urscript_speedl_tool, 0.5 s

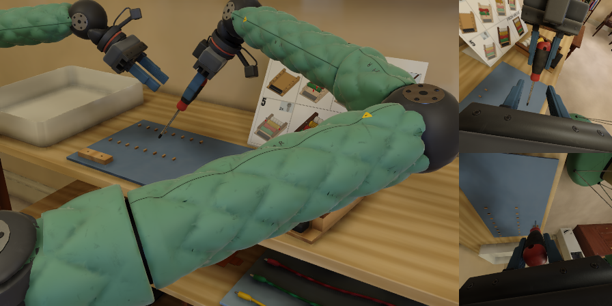R -86 379 1092, -55 82 16, -27 0 -96, 33. L -164 363 1112, 75 64 -19, -24 0 -97, 46. Base. Camera 611, 0 44 90, 100 0 0

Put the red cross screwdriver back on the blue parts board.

speedl(in_tool([-0.004, 0.000, 0.003, -0.02, -0.02, -0.03]), a=5) # right
rq_move(255) # right
speedl(in_tool([0.000, 0.000, 0.000, 0.00, 0.00, 0.00]), a=5) # left
rq_move(149) # left
set_base([0.000, 0.000, 0.000])
